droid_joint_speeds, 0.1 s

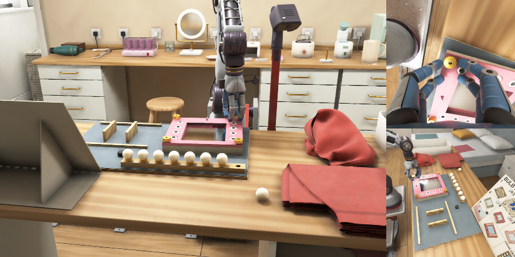R joints -8 -21 141 0 61 -12, 545 34 870, 0 1 -100, 94 34 0, 28, tips 18 -22 147, 18 22 147, -18 22 147, -18 -21 147. Torso joints 180. Base. Camera 1786 86 1314, -92 -15 -37, -15 99 -2

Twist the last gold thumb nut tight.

[-0.12, 0.08, -0.06, -0.03, -0.01, -2.10, 0.78, 0.000, 0.000, 0.000, 0.000, 0.000, 0.000, 0.000, 0.000, 0.000, 0.000, 0.000, 0.000, 0.000, 0.000, 0.000, 0.00]
